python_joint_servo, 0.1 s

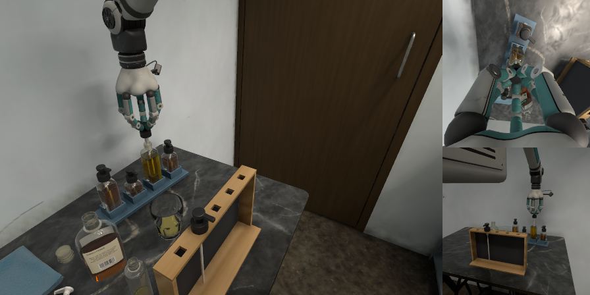R joints 0 69 57 0 54 -145, 756 4 225, 0 0 -100, -82 57 0, 16, tips 0 -15 146, 14 -5 146, 9 13 146, -10 14 146, -16 -4 146. Torso joints 863. Base. Camera 221 346 518, 53 -67 -53, -78 -62 0
arm.servo_j([-0.004, 1.196, 1.000, 0.001, 0.942, -2.530])
arm.gripper.move(0.016)
arm.move_thumb(0.000, -0.015, 0.146)
arm.move_index(0.014, -0.005, 0.146)
arm.move_middle(0.009, 0.013, 0.146)
arm.move_ring(-0.010, 0.014, 0.146)
arm.move_little(-0.016, -0.004, 0.146)
torso.move(0.863)
base.move(0.000, 0.000, 0.000)

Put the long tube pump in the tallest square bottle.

arm.servo_j([-0.004, 1.229, 0.985, 0.001, 0.923, -2.530])
arm.gripper.move(0.000)
arm.move_thumb(0.000, 0.000, 0.137)
arm.move_index(-0.004, 0.001, 0.134)
arm.move_middle(-0.003, -0.005, 0.134)
arm.move_ring(0.003, -0.003, 0.133)
arm.move_little(0.003, 0.000, 0.135)
